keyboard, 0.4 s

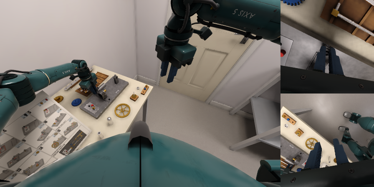R 94 249 288, 0 100 -1, 47 -1 -88, 28. L -309 551 478, 8 100 -2, 23 0 97, 9. Base. Head 0 50. Camera 592, 0 77 64, 100 0 0

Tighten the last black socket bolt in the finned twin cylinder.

L> d3 w3 e52 x9
